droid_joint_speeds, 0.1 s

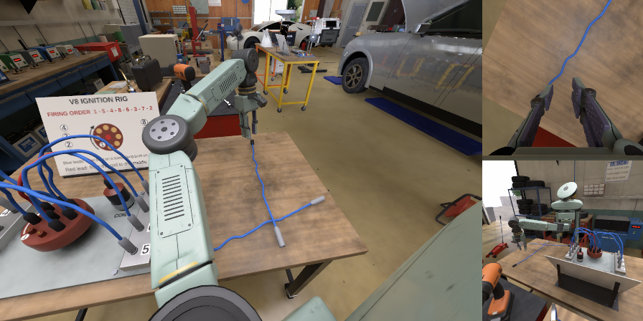R joints 3 106 81 58 71 108 102, 719 -349 997, -16 -3 -99, -22 97 0, 33. Torso joints 612. Base. Head -29 41. Camera 230 -40 1349, 66 -36 -66, -48 -88 0

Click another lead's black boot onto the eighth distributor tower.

[0.42, -0.08, 0.25, -0.52, 0.58, -0.38, 1.51, 0.72, 0.000, 0.000, 0.000, 0.00, 0.00, 0.00]
